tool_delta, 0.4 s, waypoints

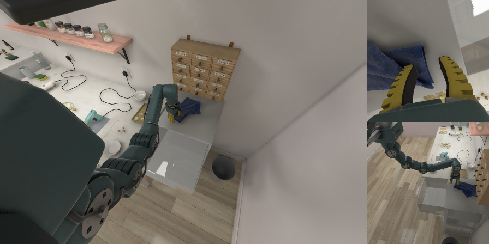R -56 654 499, 2 100 3, -53 3 -85, 48. Base. Head 113 54. Camera 1565, 0 81 58, 100 0 0

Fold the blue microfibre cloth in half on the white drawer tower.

R500481511500500500499 B500500500 E500500
